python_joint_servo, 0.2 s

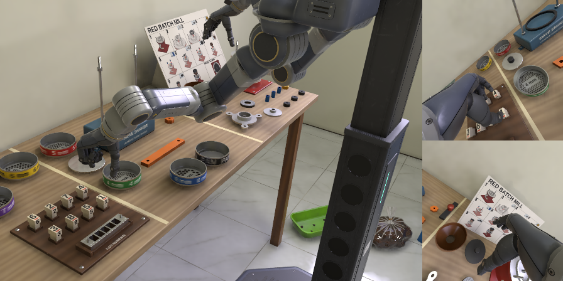R joints 13 42 -5 99 9 -104 -3, 553 -248 251, 0 0 -100, 100 0 0, 96, tips 15 -12 123, 21 106 124, 4 106 125, -13 107 122, -28 104 102. L joints -3 44 82 102 -8 -99 -78, 388 460 112, 0 -1 -100, -100 -7 0, 35, tips 15 -13 124, 15 -81 125, 6 -44 75, -10 -40 66, -22 -39 60. Torso joints 629. Base. Camera -370 1111 742, 49 -73 -48, -81 -59 7
right.servo_j([0.222, 0.741, -0.093, 1.723, 0.149, -1.813, -0.047])
right.gripper.move(0.096)
right.move_thumb(0.015, -0.012, 0.123)
right.move_index(0.021, 0.106, 0.124)
right.move_middle(0.004, 0.106, 0.125)
right.move_ring(-0.013, 0.107, 0.122)
right.move_little(-0.028, 0.104, 0.102)
left.servo_j([-0.047, 0.769, 1.430, 1.784, -0.131, -1.733, -1.362])
left.gripper.move(0.035)
left.move_thumb(0.015, -0.013, 0.124)
left.move_index(0.015, -0.081, 0.125)
left.move_middle(0.006, -0.044, 0.075)
left.move_ring(-0.010, -0.040, 0.066)
left.move_little(-0.022, -0.039, 0.060)
torso.move(0.629)
base.move(0.000, 0.000, 0.000)

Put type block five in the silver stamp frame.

right.servo_j([0.222, 0.740, -0.094, 1.723, 0.148, -1.812, -0.047])
left.servo_j([0.131, 0.770, 1.392, 1.642, -0.113, -1.694, -1.442])
left.move_thumb(0.015, -0.012, 0.124)
left.move_middle(0.006, -0.044, 0.074)
left.move_little(-0.021, -0.039, 0.059)
